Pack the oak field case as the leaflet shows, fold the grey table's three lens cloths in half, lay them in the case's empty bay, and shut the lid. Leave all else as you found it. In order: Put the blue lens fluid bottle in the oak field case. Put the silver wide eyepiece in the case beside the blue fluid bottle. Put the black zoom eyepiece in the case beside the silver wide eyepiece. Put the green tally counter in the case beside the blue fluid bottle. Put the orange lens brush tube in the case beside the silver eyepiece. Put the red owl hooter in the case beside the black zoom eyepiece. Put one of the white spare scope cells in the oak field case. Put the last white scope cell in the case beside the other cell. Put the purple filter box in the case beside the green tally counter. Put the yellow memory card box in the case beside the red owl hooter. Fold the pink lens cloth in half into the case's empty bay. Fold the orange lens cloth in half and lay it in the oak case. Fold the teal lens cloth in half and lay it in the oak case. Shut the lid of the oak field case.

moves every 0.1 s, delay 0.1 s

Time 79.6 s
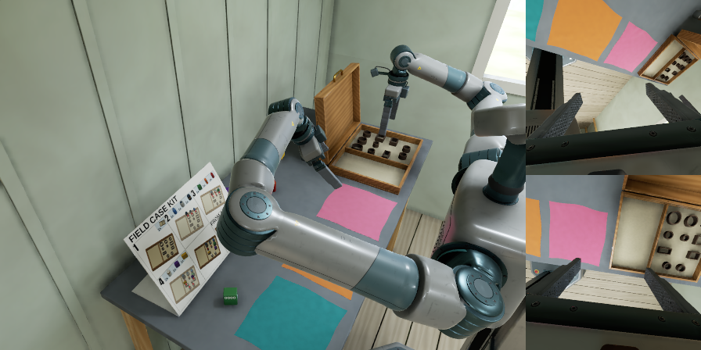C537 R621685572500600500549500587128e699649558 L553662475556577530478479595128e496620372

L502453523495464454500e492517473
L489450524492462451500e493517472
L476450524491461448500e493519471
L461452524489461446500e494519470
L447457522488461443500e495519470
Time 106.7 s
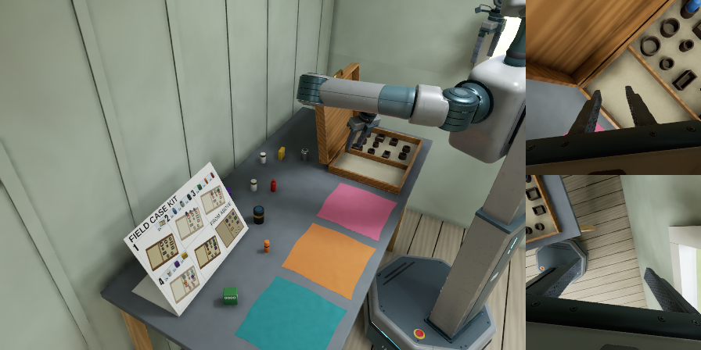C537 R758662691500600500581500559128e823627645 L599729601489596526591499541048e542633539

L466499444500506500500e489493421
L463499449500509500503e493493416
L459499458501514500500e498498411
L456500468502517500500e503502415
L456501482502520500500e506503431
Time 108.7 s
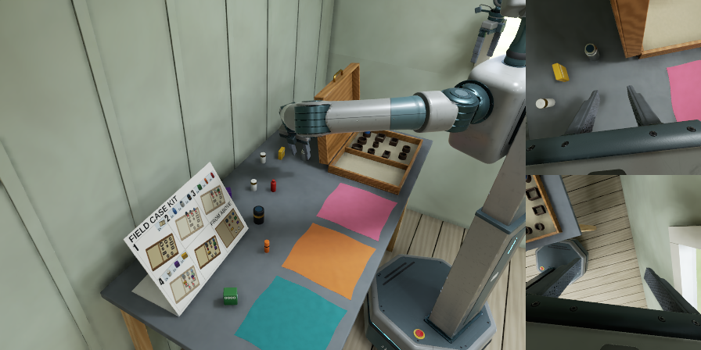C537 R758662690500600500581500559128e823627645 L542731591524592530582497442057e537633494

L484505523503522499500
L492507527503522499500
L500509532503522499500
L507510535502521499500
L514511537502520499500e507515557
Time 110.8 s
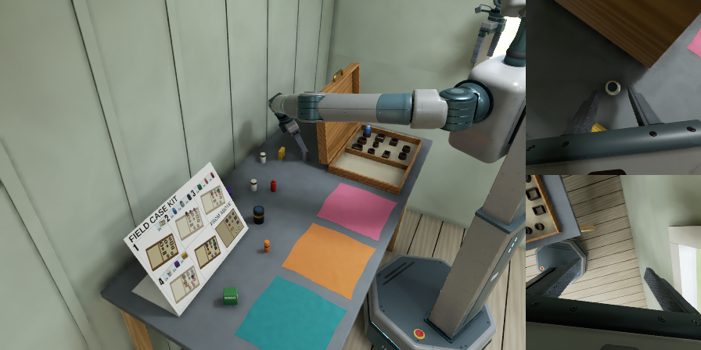C537 R758662691500600500581500559128e823627645 L547742622543589513528500404057e543648539

L506514501
L507516501
L507516501
L507515501
L506513501500501500497e505508510
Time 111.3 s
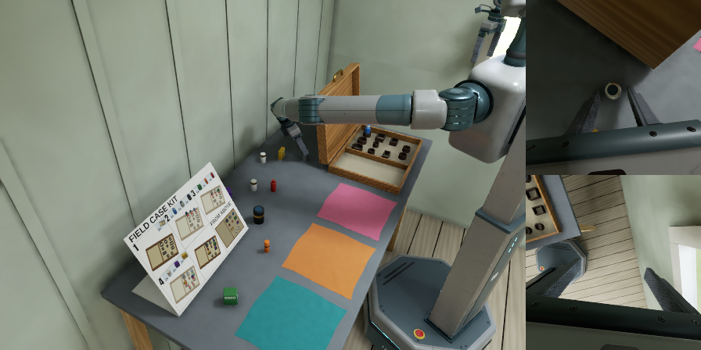C537 R758662691500600500581500559128e823627645 L550748623543589513528500404054e545651541

L504509501e505505508
L503506500e504504506
Le502503504
hold
hold
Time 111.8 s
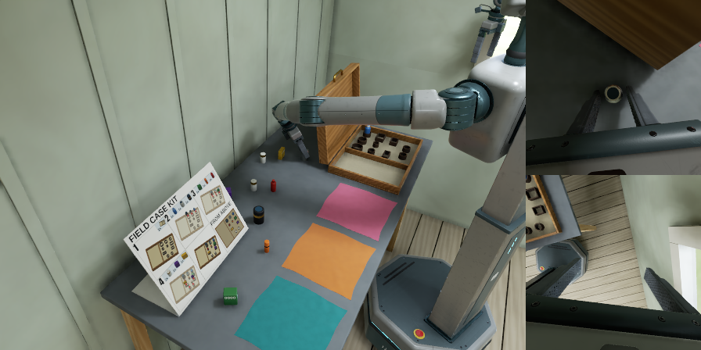C537 R758662691500600500581500559128e823627645 L551751624544589512527500404051e546653542

L500499499500500500496
hold
L500499498500500500496
hold
L500499498500500500496
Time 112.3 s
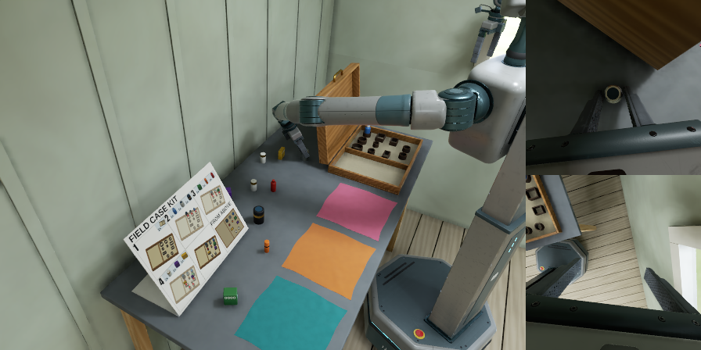C537 R758662691500600500581500559128e823627645 L551752624543589512527500404043e546653543

hold
L500499499500500500496
hold
L500499499500500500496
hold
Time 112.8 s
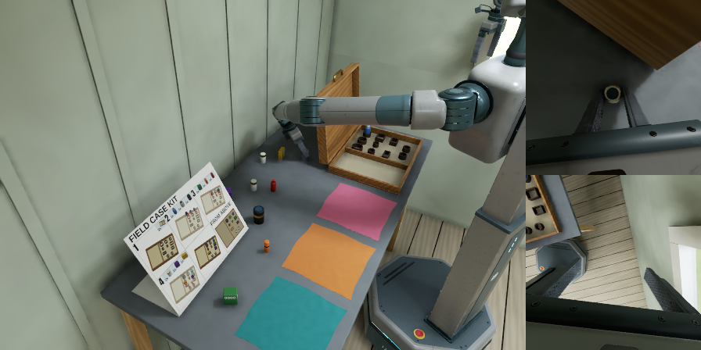C537 R758662691500600500581500559128e823627645 L551752624543589512527500404035e546653543

L500499499501500500496
hold
L500499499500500500496
hold
hold
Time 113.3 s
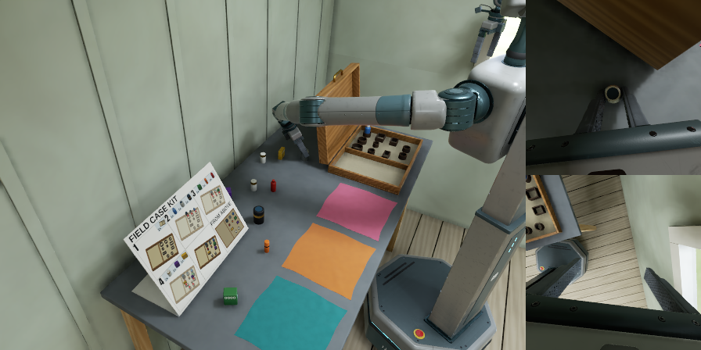C537 R758662691500600500581500559128e823627645 L551752624543589512527500404034e546653542

hold
L499496498
L498491497
L496483496
L495475495
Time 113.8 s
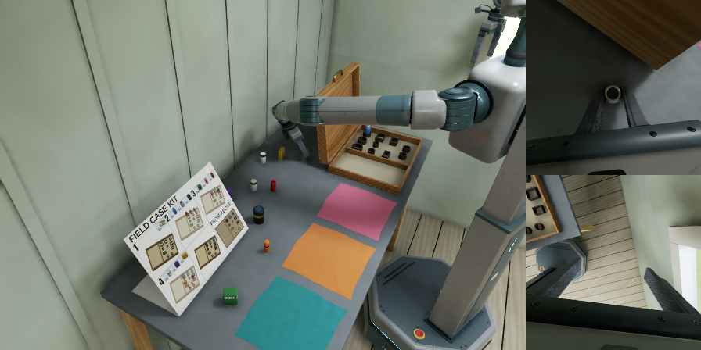C537 R758662691500600500581500559128e823627645 L551751623543589512527499404034e546653542

L492466493501499499500e493481491
L489459490501498499500
L484456481500495499500
L480457471500491500500
L478468461500486500500
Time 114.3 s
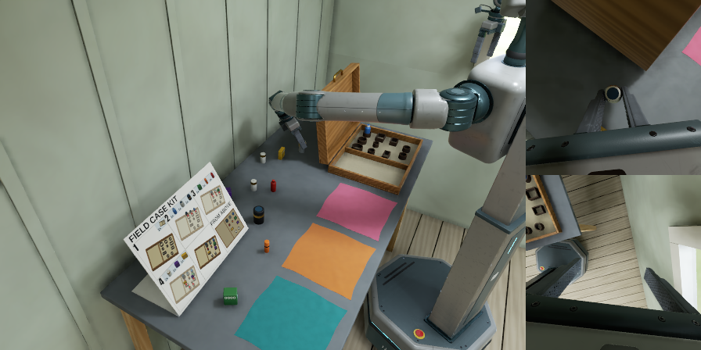C537 R758662691500600500581500559128e823627645 L547736620543589514531500405034e542645536

L477479455500481499500e488483443
L480490453500479499500
L484494456500478499500
L491496460500478500500
L498496466500478500500
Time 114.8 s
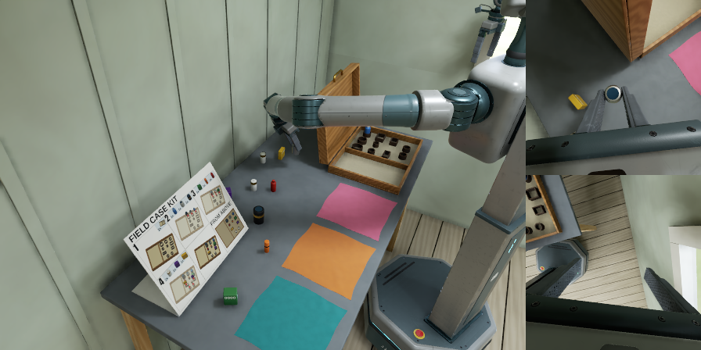C537 R758662690500600500581500559128e823627645 L538729602538589525555500417034e537637512

L506497472500478499500
L512498476500479499500
L517498480500479499500e503491466
L520498483500478499500
L524499485500478499500
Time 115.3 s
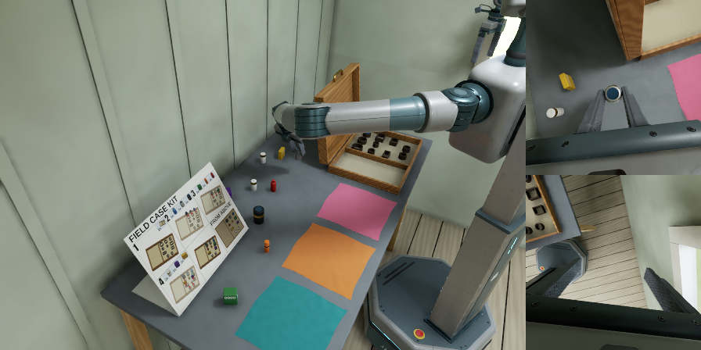C537 R758662690500600500581500559128e823627645 L541729592528589535578500438034e538634493

L526499487500478499500
L527498487500478500500
L527498487500478500500
L527498487500478499500
L528499487500478499500
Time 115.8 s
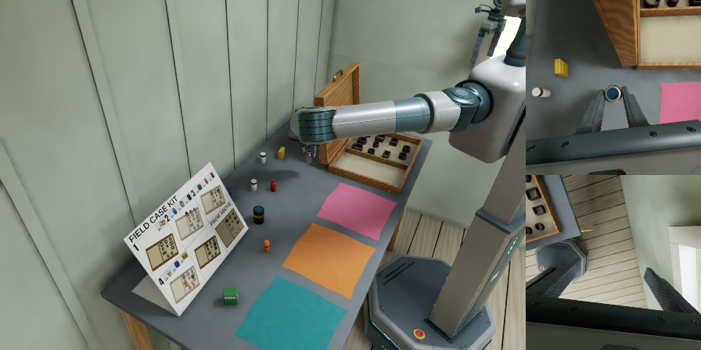C537 R758662690500600500581500559128e823627645 L551728586516589542594500466034e539632481

L527499487500478499500
L527499487500478499500
L526499487500478499500e501503495
L527499488500478499500e501506499
L528499490500478500500e499508508
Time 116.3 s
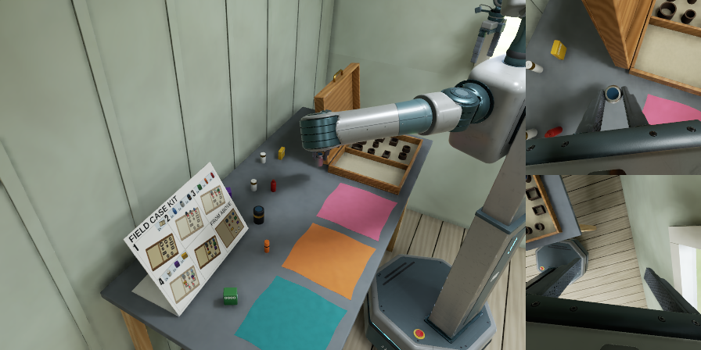C537 R758662690500600500581500559128e823627645 L562729581502589545600499497034e541633476

L531499494500478500500e496510517
L536498504500478500500
L541498515501478500500
L544498528501482500500
L544498538501486499500e494516588
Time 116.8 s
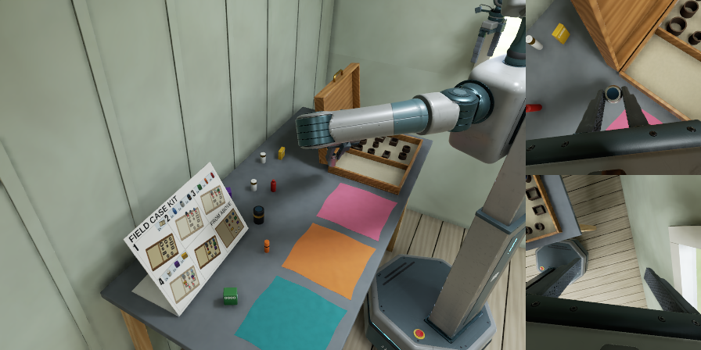C537 R758662690500600500581500559128e823627645 L576728582488589543596500527034e539638485

L541499545500490499500
L539499549
L537499551500496500500
L536498553e515509581
L536498553501498500500e519507577
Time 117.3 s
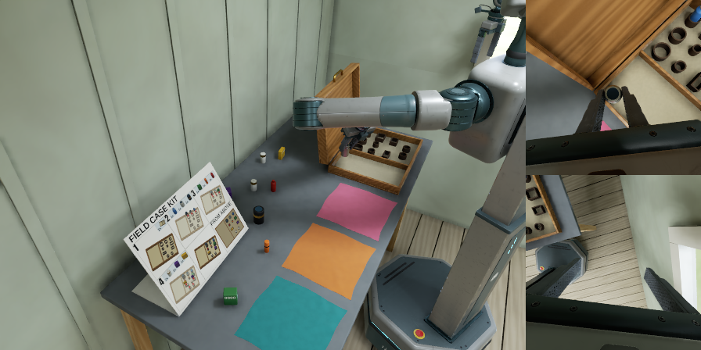C537 R758662691500600500581500559128e822627645 L593728601483589541592499539034e539644520

L535498554501498500500e523504574
L534498554
L534498553501498500500
L534498553
L535498552501498500500e534505558
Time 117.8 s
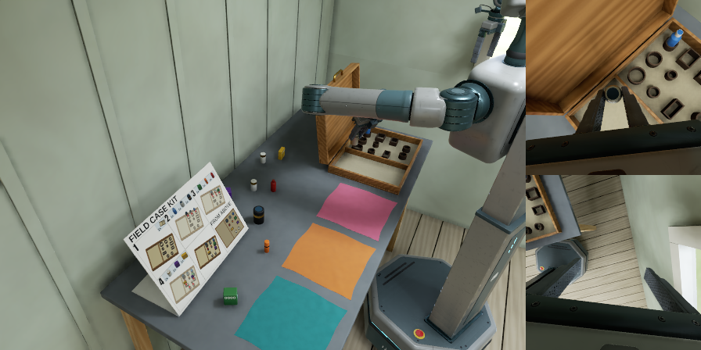C537 R758663691500600500581500559128e823627645 L606728622482589541591499541034e548646551

L534498553e535501555
L533499551
L530502548501499500500
L525506543
L519511537
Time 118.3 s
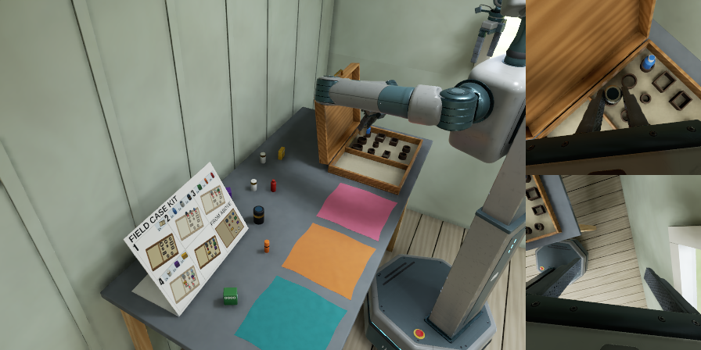C537 R758663691500600500581500559128e823627645 L621729646481589541590500543034e562648573

L513515530
L508517523e519512516
L504516517e514510511
L502512511e510506508
L500509505500499500500
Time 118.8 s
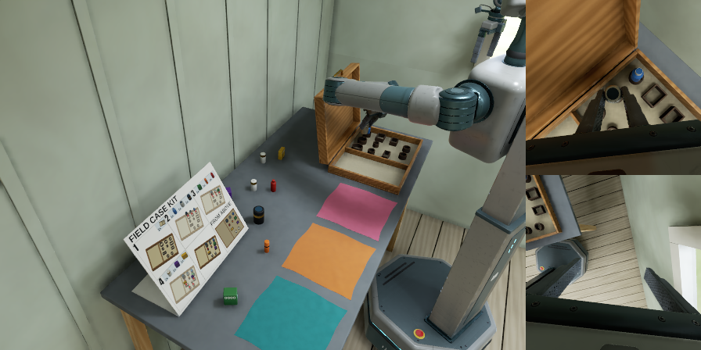C537 R758662691500600500581500559128e823627645 L626735657481589541590499544034e571653581

L501504502
L500501500
hold
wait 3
L500500498
L500502498
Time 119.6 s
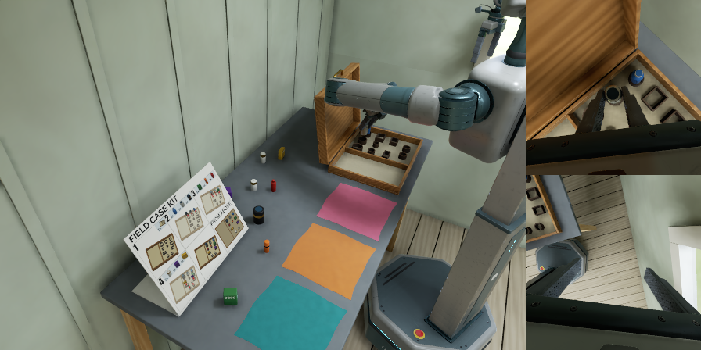C537 R758662691500600500581500559128e823627645 L626737659480589541590499544034e573654582

L500505498
L500508498
L501510498500501500500
L500512498
L500512498
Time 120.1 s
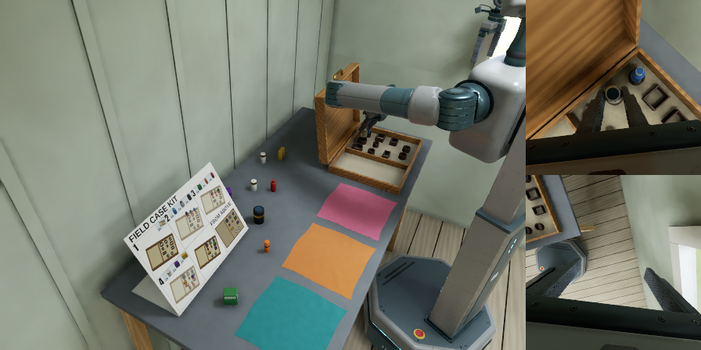C537 R758662691500600500581500559128e823627645 L626740658481589541590499544034e573656582

L500513498
L500513498
L500513499
L500511499
L500510499
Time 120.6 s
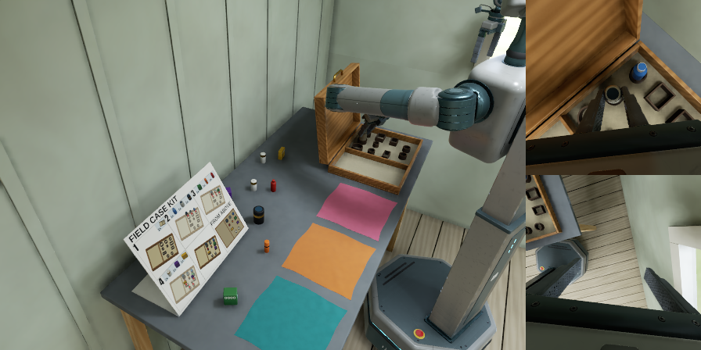C537 R758662691500600500581500559128e823627645 L626746658481589541590500544034e574660582

L500507498
L499505498
hold
hold
L500499499
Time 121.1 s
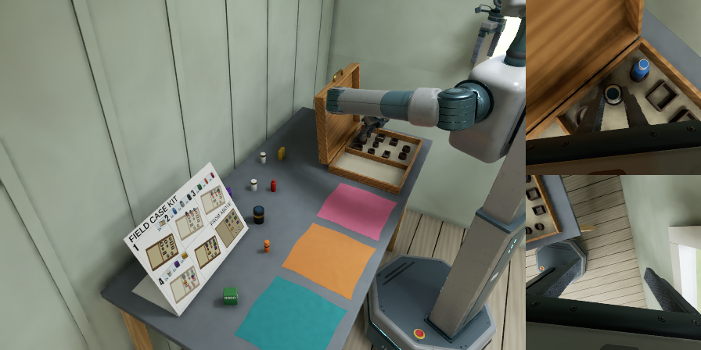C537 R758662691500600500581500559128e823627645 L626749658481589541590500544034e575662581

hold
hold
L500499499
L500500499500500500512
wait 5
L499495498e500495502
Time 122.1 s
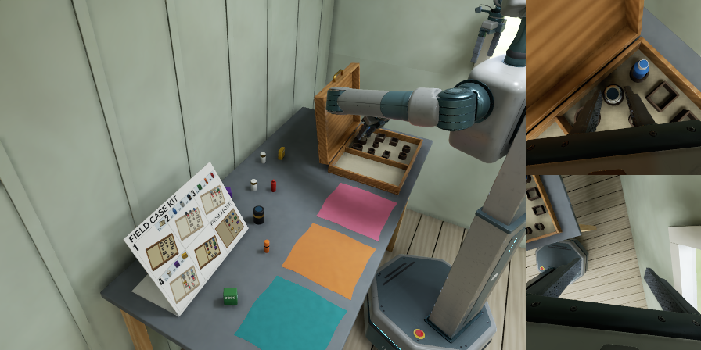C537 R758662691500600500581500559128e823627645 L626749658481589541590500544046e575662581

L499490497e499492502
L500481497e497487502
L500474496e496484502
L499465494e494480501
L497460488500499500500e489476497
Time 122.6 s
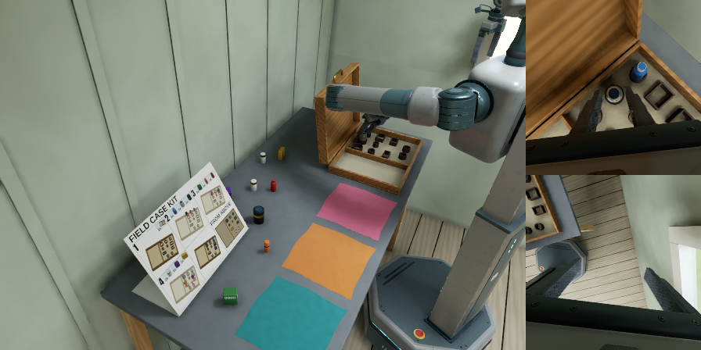C537 R758662691500600500581500559128e823627645 L626743658481589541590500544046e574659582

L489464474499498499500e481476488
L480473460498496499503
L472484448497495498500
L469492443497494498500
L468497441497494498500e467497458
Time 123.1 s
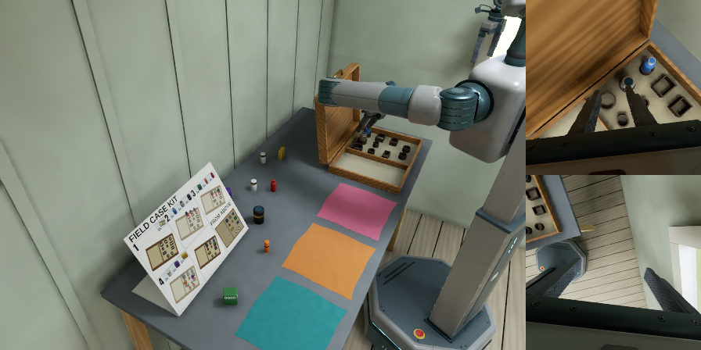C537 R758662691500600500581500559128e823627645 L619732645480590538588499547049e565651575

L468500440497495499500e469495457
L468500440497495499500
L468499440497495499503
L468499440497494498500
L468500440497494498500e475495446
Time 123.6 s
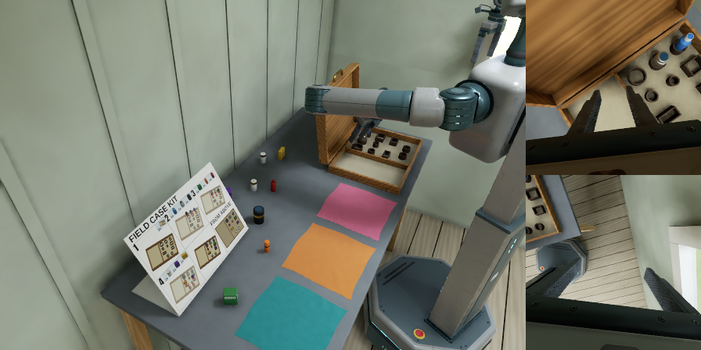C537 R758662691500600500581500559128e823627645 L606731621479592534584499554052e551649556

L468500441497494498500
L468499441497494498500
L467499442497494498500
L466499442497494499503e484491434
L463500444497493499500e487488432
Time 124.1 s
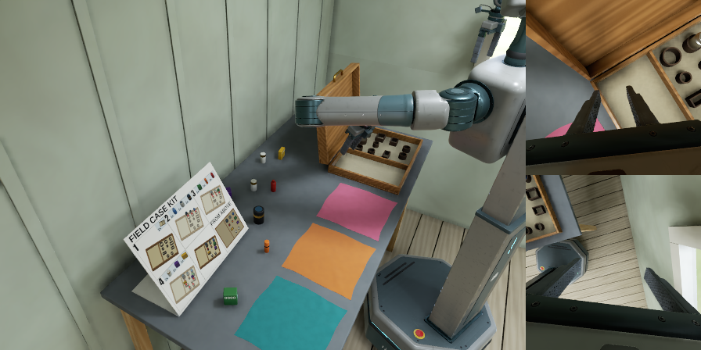C537 R758662691500600500581500559128e823627645 L593731597480594529579499561052e541647531

L461499445497492499500
L459499447497491498500
L457499448498491498500
L455499451498490499500
L452499453499490499503
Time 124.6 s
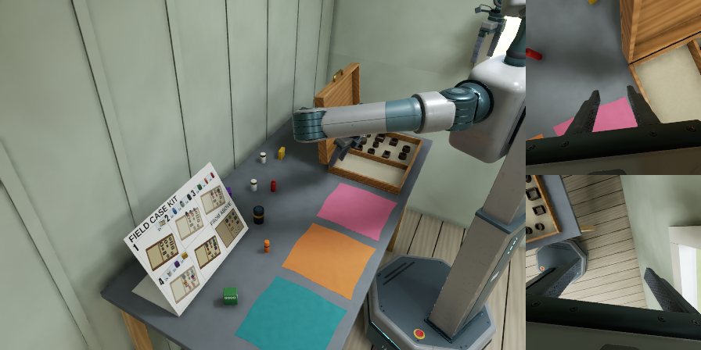C537 R758662691500600500581500559128e823627645 L576731575479595523572499570055e537643501

L451498455499489499500e512488434
L449498456499488499505e514486438
L448498458499488499500
L447499460499488500500
L447499460499488500500
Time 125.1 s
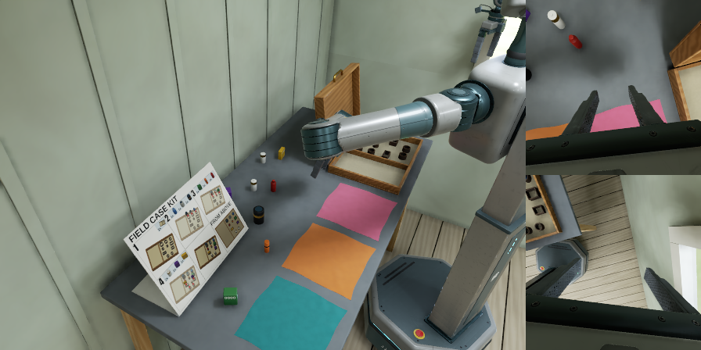C537 R758662690500600500581500559128e823627645 L555731558477596518560499580060e542638472

L447499460499487500500
L446498460500487499500
L446498460500487499504
L446498460500487499500
L447499460499488500500
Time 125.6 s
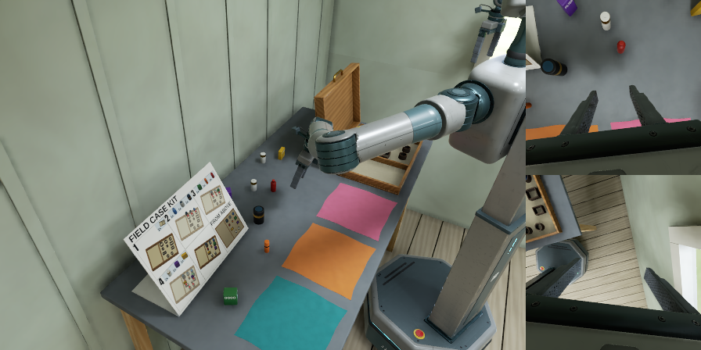C537 R758662690500600500581500559128e822627645 L533730542476596513544499590064e550636454

L448499461499488500500
L449500462499488500500
L453503464499489500500
L457507468499491500500
L464512473500494500500
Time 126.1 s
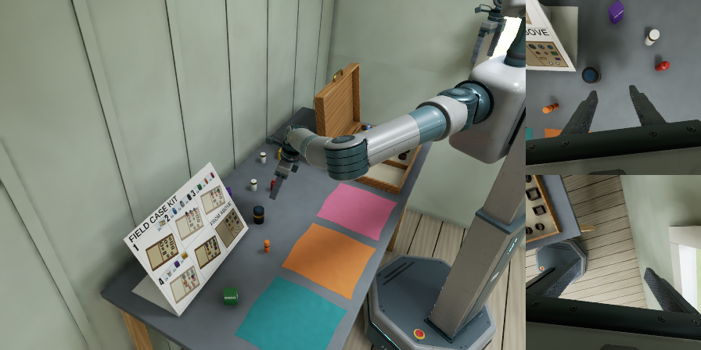C537 R758662690500600500581500559128e822627645 L511731527475597508529500596064e554635447

L470514478500496500500
L478515483
L484514487500498501500
L489511491
L493508494
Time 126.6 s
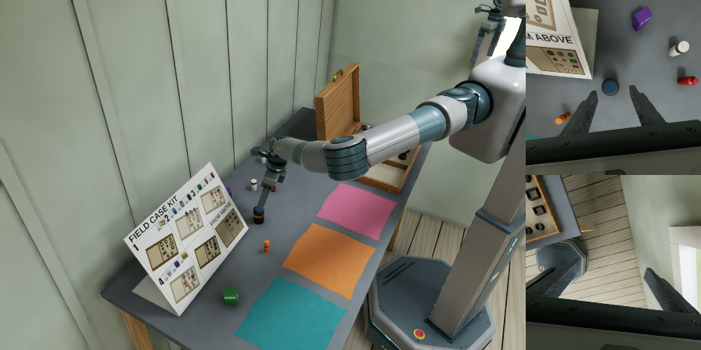C537 R758662690500600500581500559128e822627645 L501736519476597507524499597064e554635447

hold
L499501498
L500500499
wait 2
L501501500
L500503500
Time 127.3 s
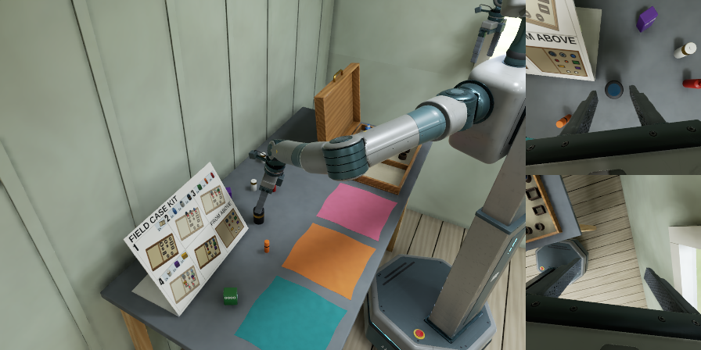C537 R758662690500600500581500559128e822627645 L499739518475597506523500597064e554636447

L500506500
L499509500500500500497
L499513500
L499516501500501500497
L499518500
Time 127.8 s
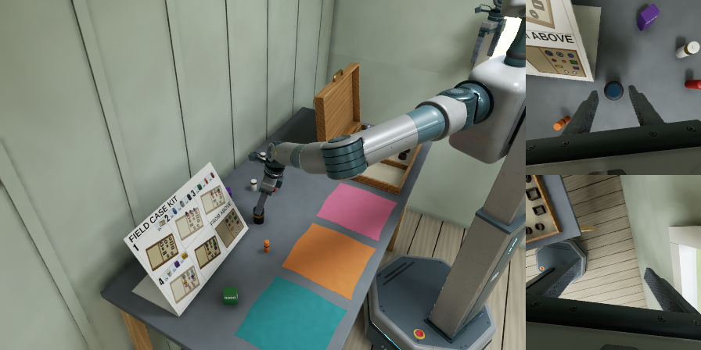C537 R758662690500600500581500559128e822627645 L499742518475597506524500597061e553636449

L498518500
L499516500
L499513500
L499509500
L500506500500500500497
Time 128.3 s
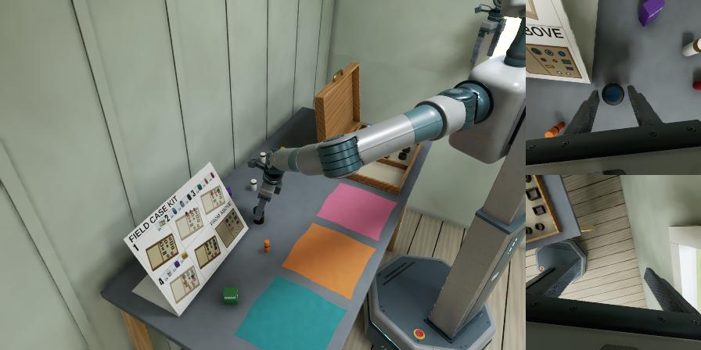C537 R758662690500600500581500559128e822627645 L498749518475597506524500597058e551638452

L500503500500500500497
hold
hold
L501500500500500500496
hold
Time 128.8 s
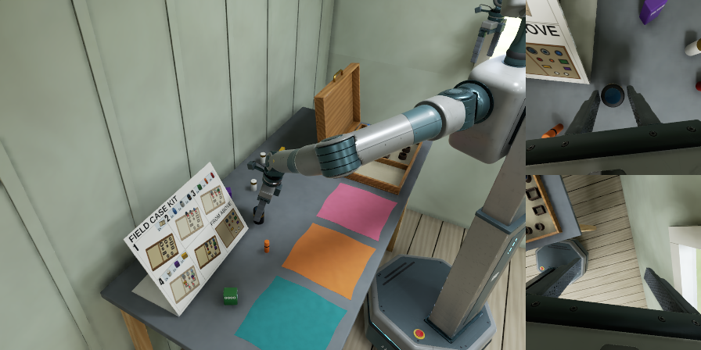C537 R758662690500600500581500559128e822627645 L497751519475597506524500597055e550638453

L501499499500500500496
L500499499
L500499499500500500496
hold
L501499500500500500496
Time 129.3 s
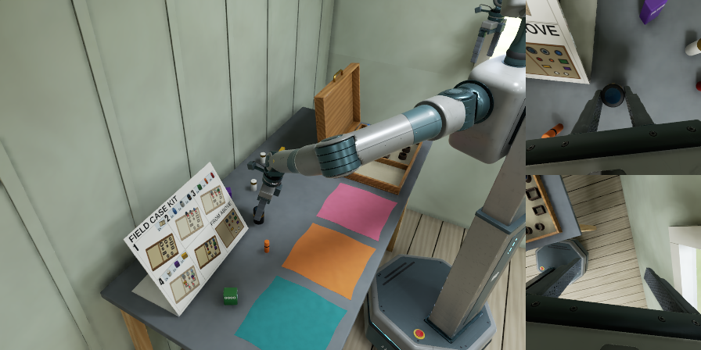C537 R758662690500600500581500559128e822627645 L497751519475597506524500597043e550638453

hold
L501499500500500500496
hold
L501499500500500500496
hold
L501499500500500500505
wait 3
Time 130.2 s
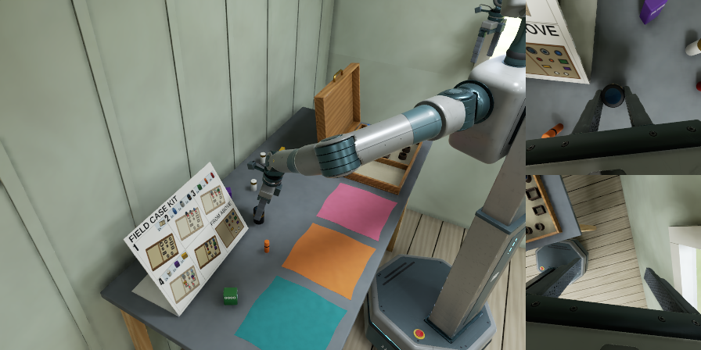C537 R758662690500600500581500559128e822627645 L498751519475597506524500597041e550638454

hold
hold
L501499500
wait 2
L501495500
L501491499
L502482498
L503475498
L505465499
L508459501500501500500
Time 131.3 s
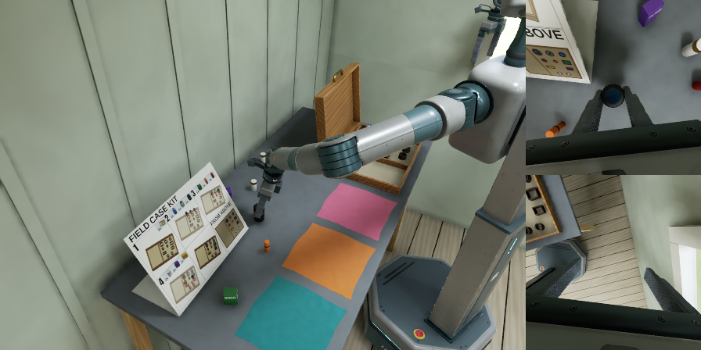C537 R758662690500600500581500559128e822627645 L498747519475597506524500597041e551637452

L518457510500503500500
L530461517500505500500
L542472527500507500500
L549483532500508500500
L552492535500509500500
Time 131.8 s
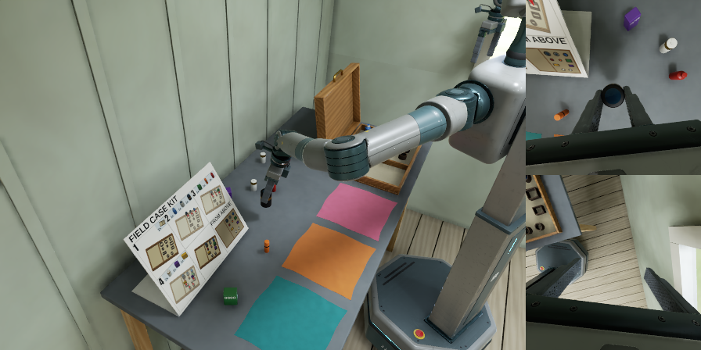C537 R758662690500600500581500559128e822627645 L506731523475597507529500596041e555635446

L553497536500509500500
L553499536500509500500
L554499537501509499500
L554499537500509499500
L554499537500509499500e482504532
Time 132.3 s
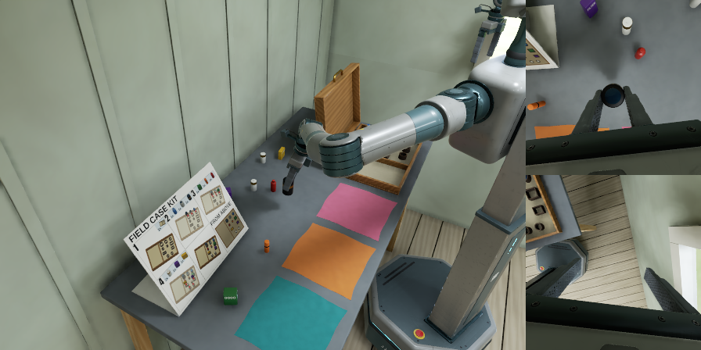C537 R758662690500600500581500559128e822627645 L528730538476597510540501591041e551636452

L554499537500509500500e482506537
L554498537501509500500e482505541
L554499536500509500500e482509546
L553499537500509499500e482509550
L552499538500509499500
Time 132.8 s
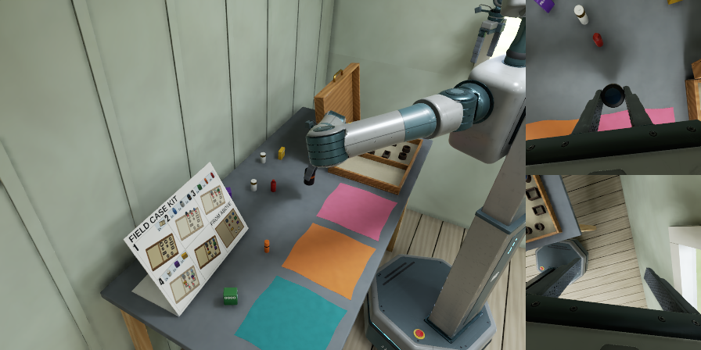C537 R758662690500600500581500559128e822627645 L550730554477596513552501586041e544639467

L551499540500509499500
L549499542500509500500
L548499543501509500500
L547499545501509500500e494511572
L545499547501509499500
